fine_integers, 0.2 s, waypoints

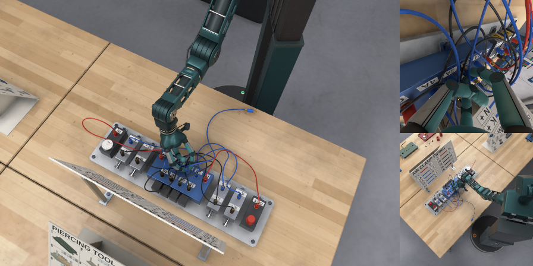R 281 532 72, -36 68 -64, -32 55 77, 20, tips 0 30 107, 14 8 153, -8 5 151. Base. Camera 272 968 1233, -4 -44 -90, -100 4 2
28131,53152,7210,6850,-25920,-12201,2028,0,2972,10654,1379,796,15316,-838,484,15083,0,0,0

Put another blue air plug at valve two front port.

28132,53157,6696,6839,-25947,-12146,529,0,2964,10623,-53,-64,14509,193,-34,14484,1,0,-1
